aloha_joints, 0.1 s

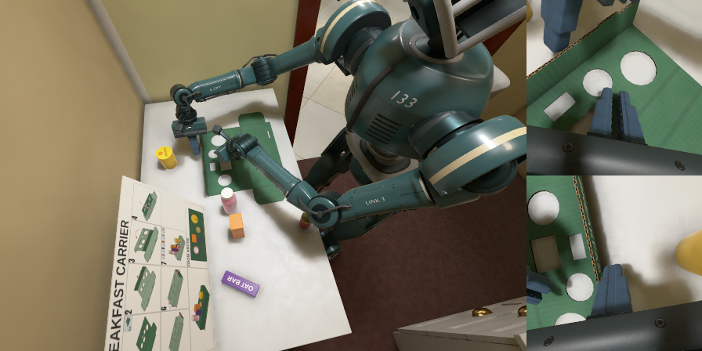R joints 41 35 -30 68 -113 87 -71, 545 -283 49, 7 40 -92, 99 -16 0, 0. L joints 45 -13 -72 62 -142 47 3, 451 -262 43, 28 -63 -73, -91 -42 1, 8. Torso joints 437. Base. Camera 511 305 791, -19 -47 -86, -93 36 1
[0.794, -0.228, -1.252, 1.083, -2.485, 0.826, 0.049, 0.07, 0.712, 0.615, -0.527, 1.184, -1.964, 1.517, -1.236, 0.00, 0.437, 0.000, 0.000, 0.000]

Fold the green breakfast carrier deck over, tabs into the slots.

[0.800, -0.106, -1.255, 1.283, -2.396, 0.900, -0.018, 0.43, 0.722, 0.568, -0.558, 1.181, -1.992, 1.492, -1.194, 0.00, 0.437, 0.000, 0.000, 0.000]
